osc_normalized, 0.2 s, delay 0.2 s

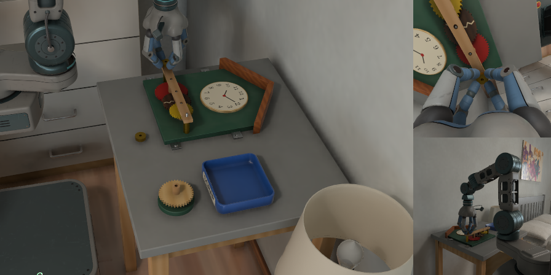R 502 -41 70, 0 0 -100, -38 93 0, 20, tips 0 -20 156, 20 0 157, 0 20 157, -20 0 156. Base. Camera 256 -1266 937, 21 71 -67, 97 -25 4

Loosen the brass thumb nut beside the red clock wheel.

[0.000, 0.000, 0.000, 0.000, 0.000, -0.021, 0.65, 0.000, -0.024, 0.002, 0.036, 0.000, 0.002, 0.000, 0.036, 0.001, -0.024, 0.000, 0.002, 0.000, 0.000, 0.000]
